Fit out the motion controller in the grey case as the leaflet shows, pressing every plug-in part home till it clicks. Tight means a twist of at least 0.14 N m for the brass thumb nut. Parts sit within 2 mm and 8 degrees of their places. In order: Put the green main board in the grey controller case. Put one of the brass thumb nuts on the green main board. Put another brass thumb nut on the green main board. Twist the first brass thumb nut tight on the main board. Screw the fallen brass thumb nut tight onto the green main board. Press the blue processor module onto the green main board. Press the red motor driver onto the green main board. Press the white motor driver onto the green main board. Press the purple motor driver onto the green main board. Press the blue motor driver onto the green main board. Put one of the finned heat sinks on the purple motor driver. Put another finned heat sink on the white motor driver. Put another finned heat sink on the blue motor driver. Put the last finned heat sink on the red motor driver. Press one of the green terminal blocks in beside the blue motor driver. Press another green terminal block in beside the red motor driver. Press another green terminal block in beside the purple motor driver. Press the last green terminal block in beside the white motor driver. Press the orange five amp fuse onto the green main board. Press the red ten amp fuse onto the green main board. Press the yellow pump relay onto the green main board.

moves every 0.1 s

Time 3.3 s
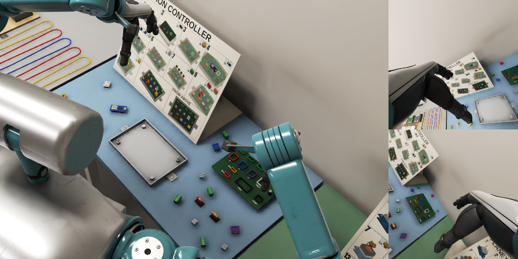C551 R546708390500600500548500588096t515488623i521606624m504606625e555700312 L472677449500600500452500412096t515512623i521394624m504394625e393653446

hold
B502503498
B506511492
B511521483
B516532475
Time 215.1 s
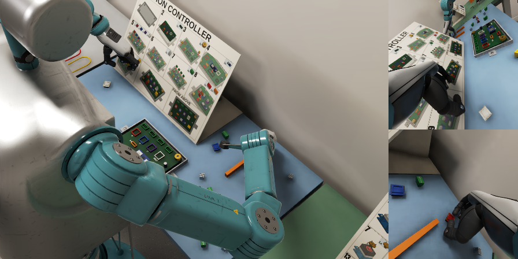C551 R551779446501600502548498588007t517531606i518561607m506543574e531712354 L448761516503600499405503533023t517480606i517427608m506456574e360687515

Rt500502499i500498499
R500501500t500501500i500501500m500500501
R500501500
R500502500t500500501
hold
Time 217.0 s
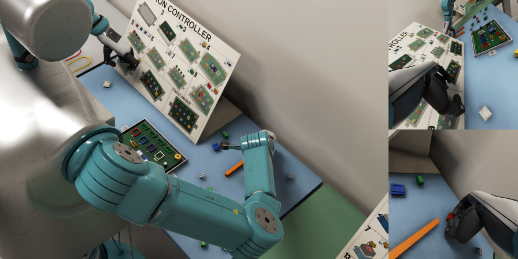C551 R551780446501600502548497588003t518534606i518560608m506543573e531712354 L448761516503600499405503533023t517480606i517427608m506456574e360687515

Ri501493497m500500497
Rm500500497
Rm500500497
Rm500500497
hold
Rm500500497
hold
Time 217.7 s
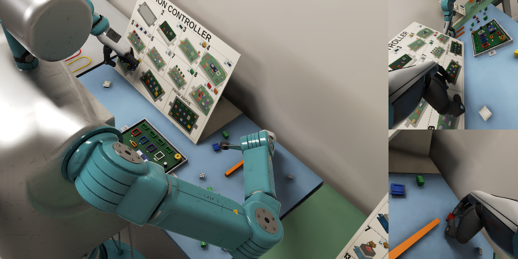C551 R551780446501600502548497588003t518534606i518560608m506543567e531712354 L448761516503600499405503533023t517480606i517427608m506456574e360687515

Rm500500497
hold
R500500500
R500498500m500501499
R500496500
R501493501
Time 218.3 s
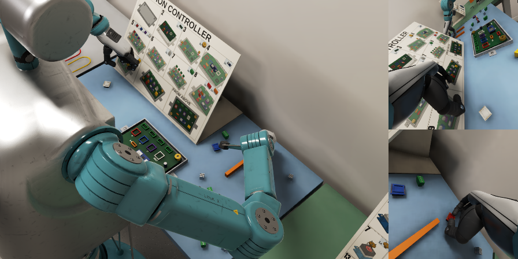C551 R551779446501600502548498588004t518534606i518560608m506544563e531712354 L448761516503600499405503533023t517480606i517427608m506456574e360687515

R500489500
R499486500
R492483500500501500500
R482481500500502500500
R466485499500504500500
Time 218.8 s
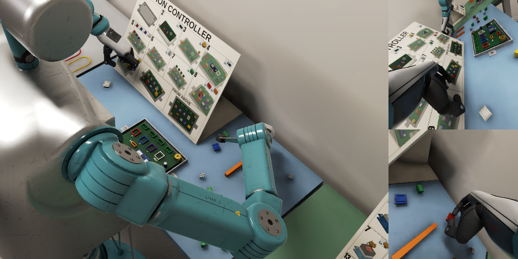C551 R547772446501600502549497587004t518534606i518560608m506544563e532710352 L448761516503600499405503533023t517480606i517427608m506456574e360687515

R450491499500506500500
R438496499500507500500
R434497499500507500500e484522509
R432497501500507500500e481524517
R432497505500507500500e475527526
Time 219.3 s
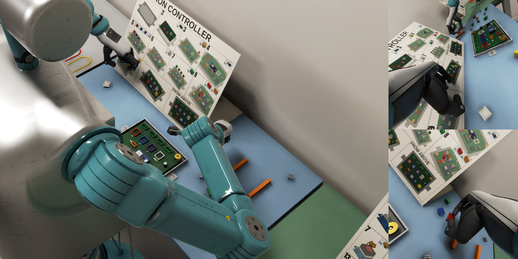C551 R516768446502600503559497580004t518534606i518560608m506544563e525720355 L448761516503600499405503533023t517480606i517427608m506456574e360687515

R434498513499508500500e469528537
R437498523499508500500e464525547
R444497535500508500500e461519555
R453497547500507500500e459510560
R463497552500507500500e460501559
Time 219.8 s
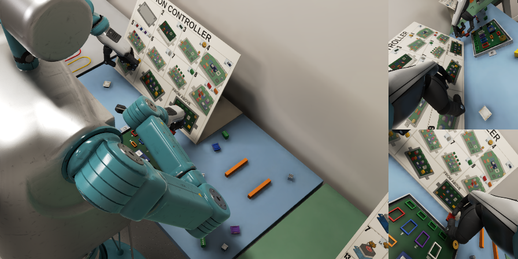C551 R486767460502600502570497571004t518534606i518560608m506544563e506731380 L448761516503600499405503533023t517480606i517427608m506456574e360687515

R471496552500506500500e465493555
R479497542500505500500e478486545
R486498528500503500500e490484532
R493499515e498488517
Re501495506
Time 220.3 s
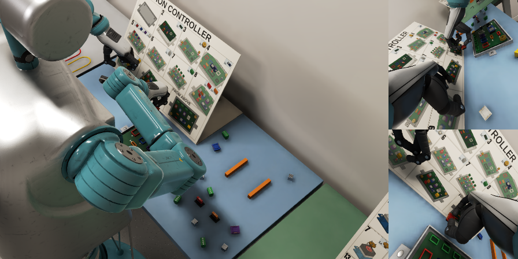C551 R476766478503600501576497565004t518534606i518560608m506544563e495725400 L448761517503600499405503533023t517480606i517427608m506456574e360687515

R500500501501500501500
hold
hold
B498500500
B489499500
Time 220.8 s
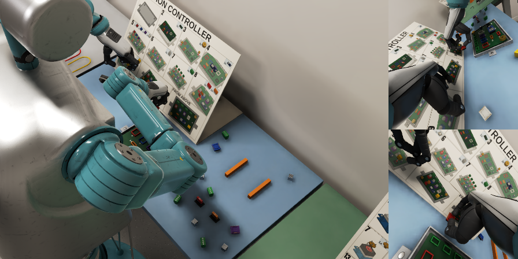C551 R475766479502600502576497565004t518534606i518560608m506544563e495725400 L448761516503600499405503533023t517480606i517427608m506456574e359687515

B474498500
B461497500
B458497500
B466498500
B482499500
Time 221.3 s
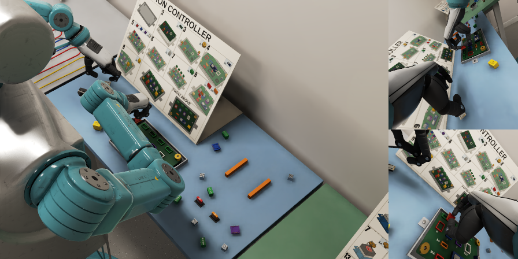C551 R462765466502600503576497565004t518534606i518560608m506544563e483725387 L435761503503600499405503533023t517480606i517427608m506456574e347687503

hold
hold
hold
hold
hold
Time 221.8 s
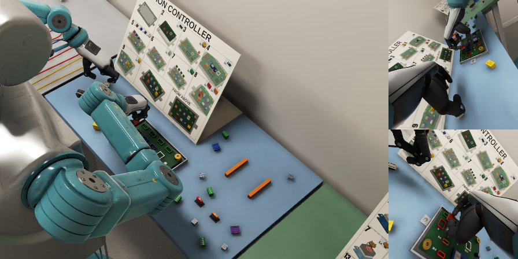C551 R462766466502600502576497565004t518534606i518560608m506544563e482725387 L434761503503600499405503533023t517480606i517427608m506456574e346687502

hold
R500506500 L501504505
R500511500e502498501 L501509511
R500511500e504496503 L502517519
R501507501e504496503 L504524526
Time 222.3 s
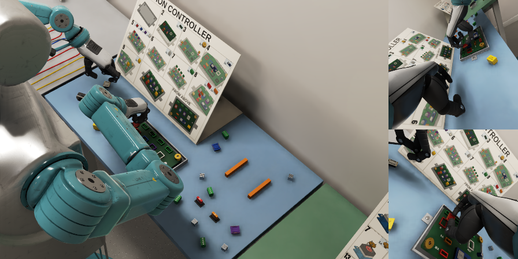C551 R462769466502600502576497565004t518534606i518560608m506544563e483725387 L435765507503600499406503533023t517480606i517427608m506456574e348689502

R500505500e504496503 L504527526
R500505500e504496503 L503525521
R500504500e504496503 L501518513
Re503496503 L500512505
L500506501
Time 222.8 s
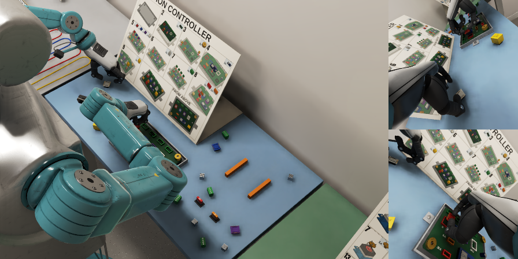C551 R462771466502600502576497565004t518534606i518560608m506544563e485723388 L436775516503600499406503533023t517480606i517427608m506456574e355697502

L500503500
R500501500
hold
hold
hold
R500503499500499502500
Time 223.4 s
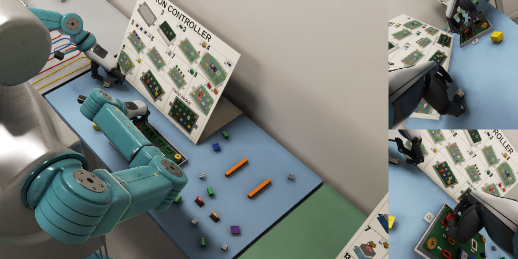C551 R462772466502600502576497565004t518534606i518560608m506544563e485722388 L436776516503600499405503533023t517480606i517427608m506456574e355697502

R500506498501498504500
R500506498
R500505499501499502500
R500503500
R501502500
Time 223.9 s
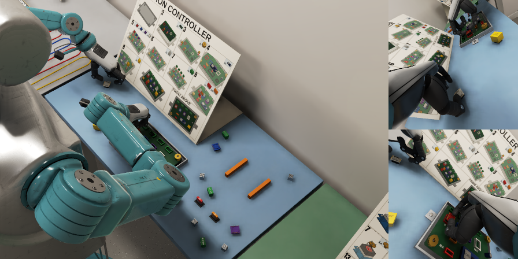C551 R462774465498600504574499567004t518534606i518560608m506544563e486724386 L436776516503600499405503533023t517480606i517427608m506456574e355697502

R501502500
R501502500
R500502500
R500502500t500507497i502493496m500501499
hold
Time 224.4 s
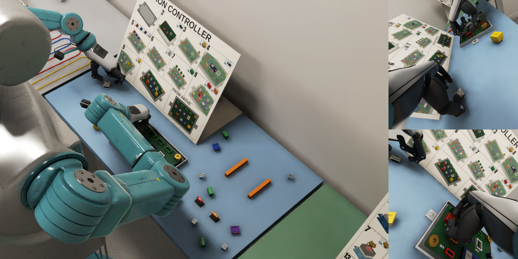C551 R462775465498600504574499567004t518534606i518560608m506545563e486724386 L436776516503600499405503533023t517480606i517427608m506456574e355697502

R500501500
hold
hold
R499503500
R499505499 L500499501
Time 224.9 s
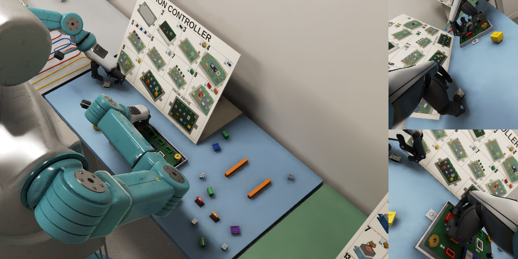C551 R462776465498600504574499567004t518534606i519560607m506545562e486724386 L436776516503600499405503533023t517480606i517427608m506456574e355697502

R499508499 L499499501500497500500
R499509498 L497499502500494500500
R499510498 L495500502500491500500
R499510498 L495500504500489500500
R499510498 L496501502
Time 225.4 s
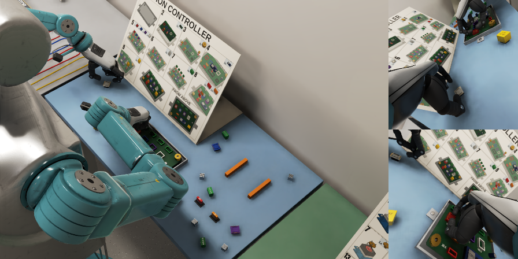C551 R462777465498600505574499567004t518534605i519561607m506545562e485725385 L434776517503600500402503520023t517480606i517427608m506456574e352695502

R500508498 L498501502500497500500
R500504499
R500499500 L501501500
R500498500 L500501500
hold
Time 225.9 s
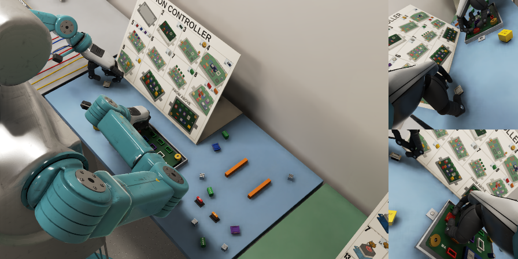C551 R462776465497600504574500567004t518534606i519560608m506545562e485725385 L434776518503600500402503519023t517480606i517427608m506456574e352695502

hold
hold
R500499500t500503498i500496498 L500502500t500495500i500505500
R500498500t500500499i500499500 L500504499
R500494500t500499500i500501500 L500506499i501505500
R501491499t500498500i500502500e505496502 L500506499t501498500i501505500
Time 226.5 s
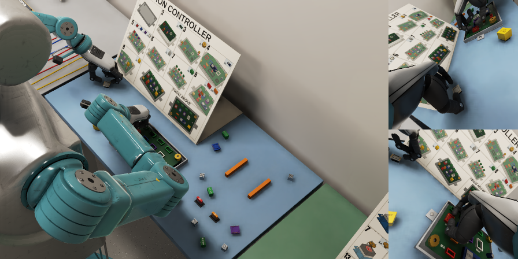C551 R462775465497600504574499567004t518534606i519561608m506545562e486724386 L434778517503600500402503519015t517475607i517432608m506456574e352696501

R506491493500502500500t500495501i500505500m500499502e509497498 L500505500i501505500
R513493486499504500500t499491501i498510500m500498507 L500504501t500498500i500505500
R523496474499507499500t499490500i498510500m500498507 L500502500500500501500t500497500i500505500
R532499464500509499500t499492500i498507500m500499507 Lt500496500i500505500
R539500457500511499500m500500505e527503462 Lt500496500i500505500
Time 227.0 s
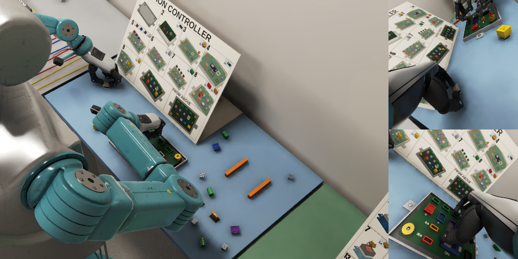C551 R473772453499600504581499558021t517522607i517572608m506543571e493725378 L434780517502600500402502519007t517471607i518440608m507456574e353697501

R542501453499512499500m500501504e528500459 Lt500496500i500505500
R543501452499512499500e526498457 Lt500496500i500505500
R543501452499512500500m500500501e523496455 Lt500499500i500501500
R543500452499512500500e521493454 Lt501498498i501503498
R543500452498512499500e518491454 L500500500t501496497i501505496m500500497
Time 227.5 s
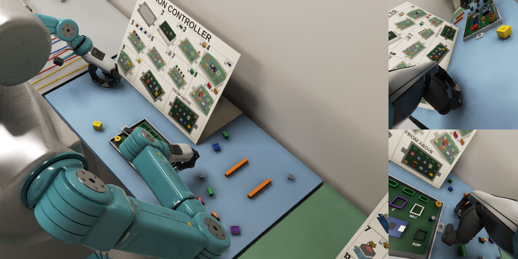C551 R493772430500600503591499542022t517521607i517573608m506544574e506723354 L434779517502600500402502519004t517469607i518443609m507456574e353697501

R543500452499512499500e516488454 L501494500t501494496i502507495
R543500452499512499500e514485454 L502487499500499500500m500500497
R543501452499513499500e512482455 L505480492500497500500t500493496i502509496m500500497
R542500452499512499500e509479457 L510478482500494500500i501509496m500500497
R539500455499511500500e507479460 L518484471500490500500m500500497
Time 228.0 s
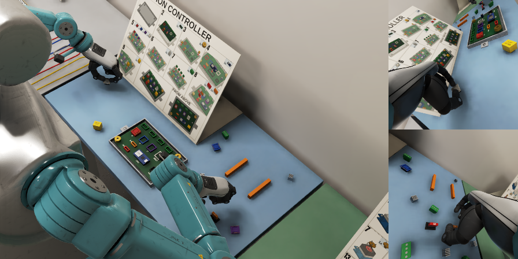C551 R518772402502600501598498519022t517521607i517573608m506543574e513715330 L437771512502600500401502512003t518468607i520442609m507456569e351692502

R537500458499511500500e505479465 L524492461499486500500e503508498
R531503467499509500500 L529497454499484500500m500500497e508521495
R523506475499507499500 L530499452500483500500
R514508484499504499500 L532500451501482500500m500500497
R507508492 L534500449501480499500
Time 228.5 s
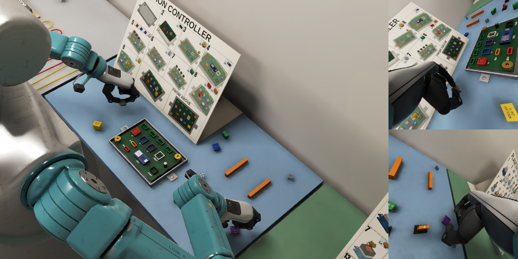C551 R530775388503600500600497506022t517521607i517573608m506543574e514707317 L452770488501600500401501483003t518468607i519442609m507456564e357704499

R503506497 L535499447500479499500
R501504499 L535499447500479499500m500499499
L535500447501480500500
L534500445501481500500e555538459
L532500448500482500500e554530458
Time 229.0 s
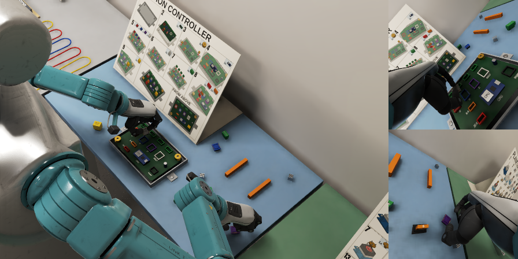C551 R531776388503600500600497506022t517521607i517573608m506543574e514708317 L471770459502600501414502449004t518468607i519442609m507455563e380727483

L529500454500483500500e549522457
L522501464501487500500
L515500476501492500500
L507502487500496500500
L503503495
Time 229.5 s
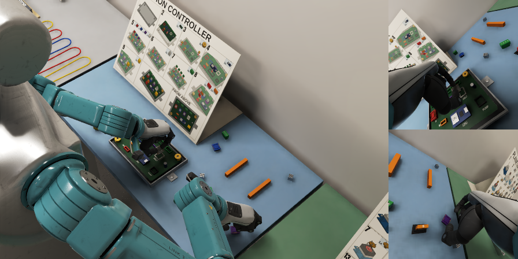C551 R531776388503600500600497506022t517521607i517573608m506543574e514708317 L479770446502600501424502435004t518468607i519442609m507455563e397734467

L500504500
L500503500
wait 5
L500500501
hold
hold
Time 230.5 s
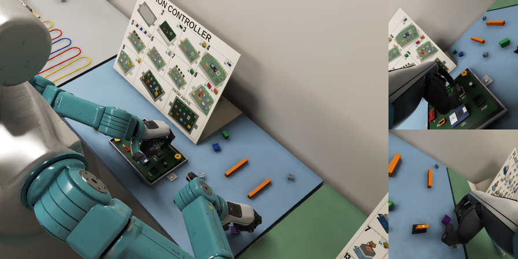C551 R531776388503600500600497506022t517521607i517573608m506543574e514708317 L479771446502600501424502435004t518468607i519442609m507455563e397735466

L501500500501500500500
L501502500502500500500
L500505500504499500500
L500506500
L500504500i501510494
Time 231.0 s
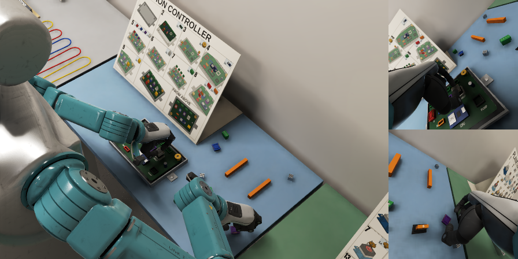C551 R531776388503600500600497506022t517521607i517573608m506543574e514708317 L479773446502600505425505435004t518468607i519442609m507455563e397735465

L500503500
hold
L500502501
hold
L500502500
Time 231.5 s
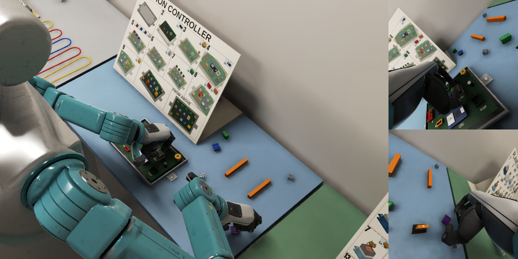C551 R531776388503600500600497506022t517521607i517573608m506543574e514708317 L479774446502600505425505435004t518468607i519442609m507455563e397735465

L500503500
hold
hold
L500500501
L500499501501500500500
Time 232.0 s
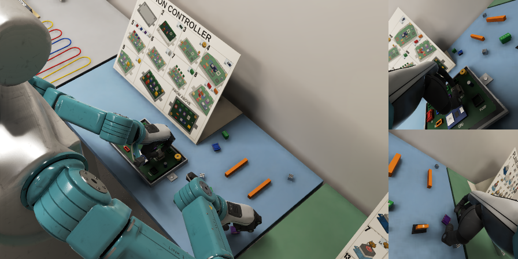C551 R531776388503600500600497506022t517521607i517573608m506543574e514708317 L479774446502600505425505435004t518468607i519442609m507455563e397735465

L500499502
L499500501
L498501500
L498501497
L500501496
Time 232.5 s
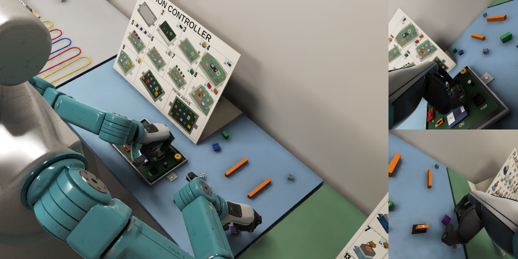C551 R531776388503600500600497506022t517521607i517573608m506543574e514708317 L479774446502600506425506435004t518468607i519442609m507455563e396735465

L503501497
L504501500
L503500503
L500500503
L498500503
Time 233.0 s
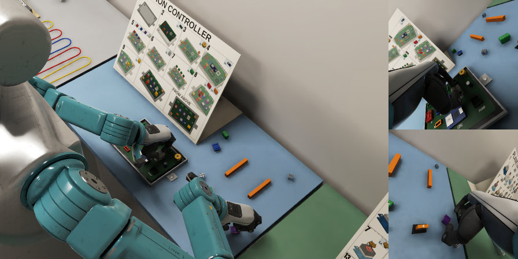C551 R531776388503600500600497506022t517521607i517573608m506543574e514708317 L480774446502600506424505435004t518468607i519442609m507455563e397735465

L498501502
L499502500
L500502500
hold
hold
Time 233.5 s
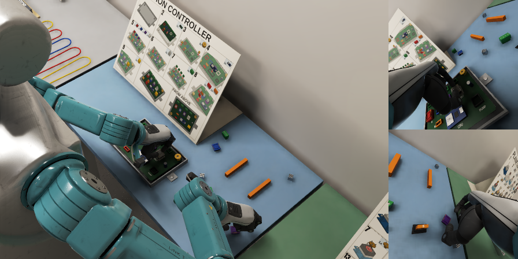C551 R531776388503600500600497506022t517521607i517573608m506543574e514708317 L480774446502600506424506435004t518468607i519442609m507455563e397735465

L499500501
L500499501499500501500
L501499501496499503500
L502499502494498504500
L502500502495498503500e505497503
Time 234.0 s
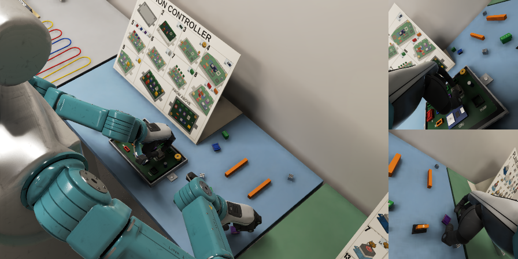C551 R531776388503600500600497506022t517521607i517573608m506543574e514708317 L480774446499600501425500433004t518468607i519442609m507455563e398735465

L501502501
L501503501
L500504501
hold
hold
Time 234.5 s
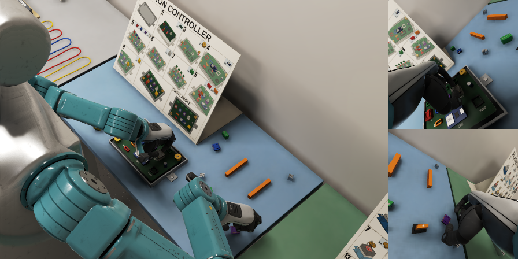C551 R531776388503600500600497506022t517521607i517573608m506543574e514708317 L480774446498600499426498433004t518468607i519442608m507455563e398735465

L500501502
L501500502
L500500503
L500501503
L499501502
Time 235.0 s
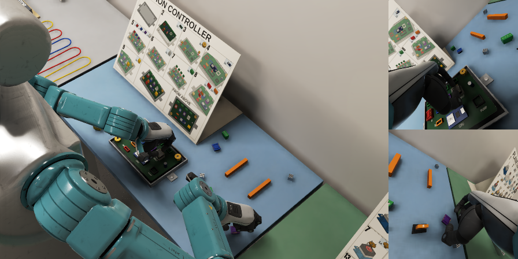C551 R531776388503600500600497506022t517521607i517573608m506543574e514708317 L480774446498600499426497433004t518468608i519443609m507455563e398735466

L499502500
L500502498
L502502498
L502502500
L502502502
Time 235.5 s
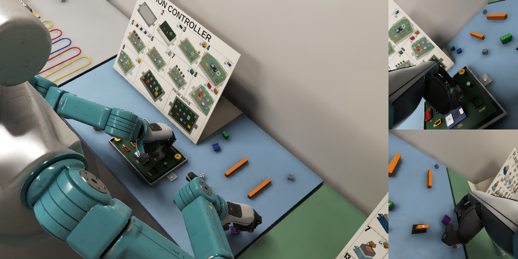C551 R531776388503600500600497506022t517521607i517573608m506543574e514708317 L480775446497600499426498433004t518468608i519443609m507455563e399735465

L501502503
L499502504
L499502503
L500503502
hold
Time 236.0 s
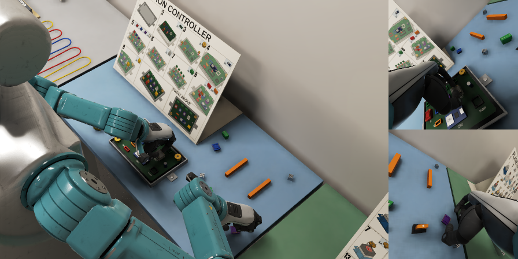C551 R531776388503600500600497506022t517521607i517573608m506543574e514708317 L480775446498600499426498433004t518468608i519443608m507455563e398735465

hold
L500501502
L500499502500499501500
L500499503497498502500
L500499503495497503500
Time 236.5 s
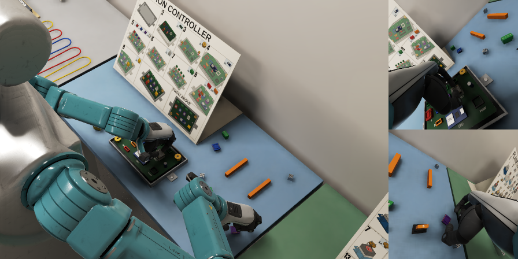C551 R531776388503600500600497506022t517521607i517573608m506543574e514708317 L480774446496600497427495432004t518468608i519443609m507455563e399735465

L501501502496498503500
L501503501
hold
L500504502
hold
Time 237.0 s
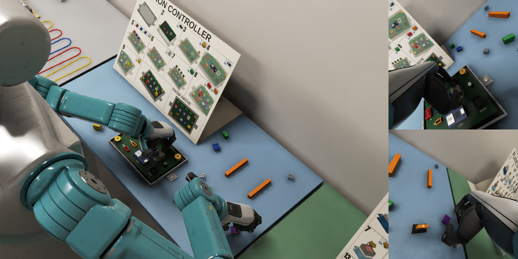C551 R531776388503600500600497506022t517521607i517573608m506543574e514708317 L480775446494600494428491431004t518469608i519443608m507455563e399735465

hold
L500502502
L501501503
L500501504
L499502504
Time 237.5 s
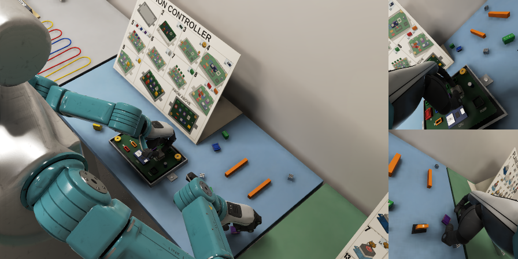C551 R531776388503600500600497506022t517521607i517573608m506543574e514708317 L480775446494600493428491431004t518469608i519443608m507455563e399734465

L499502502
L498502500
L500503499
L502503499
L502503501
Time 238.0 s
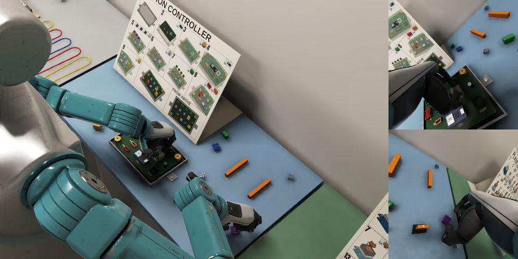C551 R531776388503600500600497506022t517521607i517573608m506543574e514708317 L480775446494600494428491431004t518469608i519443608m507455563e400735465

L502502503
L500502504
L499503504
L499503503
Lt500492495i501508496
L499503502
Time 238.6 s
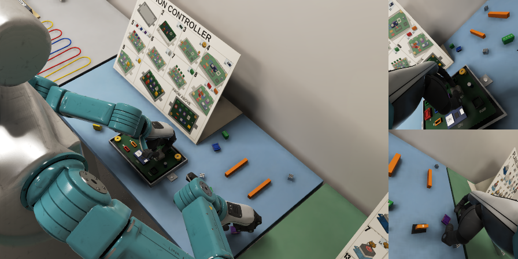C551 R531776388503600500600497506022t517521607i517573608m506543574e514708317 L480775446494600493428491431005t518469608i519443608m507455563e399735465

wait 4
L499503502
L499502501
hold
L499502500
hold
L500501501
L499500501
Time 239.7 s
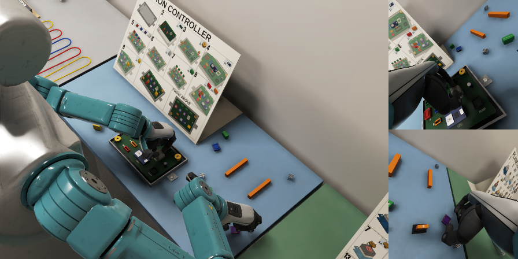C551 R531776388503600500600497506022t517521607i517573608m506543574e514708317 L480775446494600494428491431004t518469608i519443608m507455563e400735464

L499501501
L499502500
hold
L500503500
L500502500
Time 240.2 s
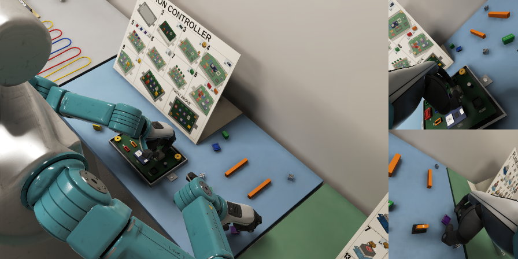C551 R531776388503600500600497506022t517521607i517573608m506543574e514708317 L480775446494600494428491431004t518469608i519443608m507455563e400735464

L499501499
L498500500
L498501500t500491494i501508497
L499502500
hold
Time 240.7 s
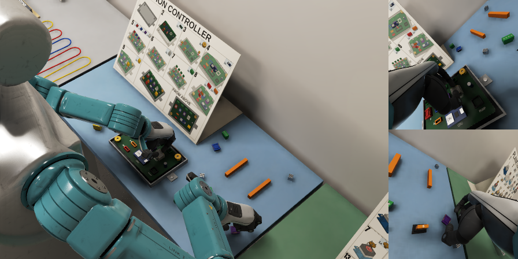C551 R531776388503600500600497506022t517521607i517573608m506543574e514708317 L480775446494600494428491431004t518469608i518443608m507455563e399735464

L500503500
L499502500
L498501502
L499501502
hold
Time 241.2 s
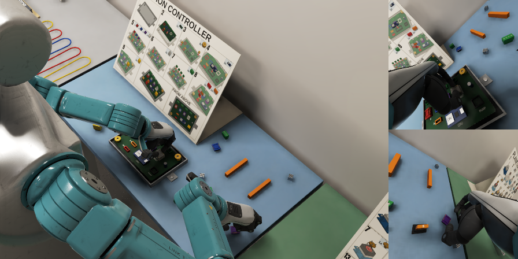C551 R531776388503600500600497506022t517521607i517573608m506543574e514708317 L480775446494600494428491431004t518468608i518443609m507455563e399735464

L500502500
hold
L500501501
L500500503
L500500501
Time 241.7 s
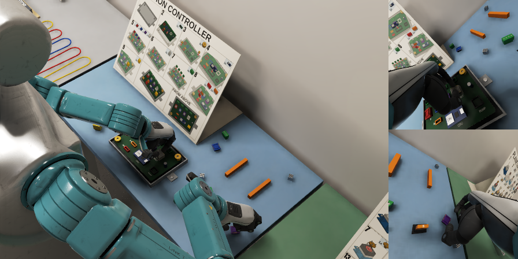C551 R531776388503600500600497506022t517521607i517573608m506543574e514708317 L480775446494600494428491431004t518468607i518442609m507455563e399735464

hold
hold
L500502500
hold
L500502501
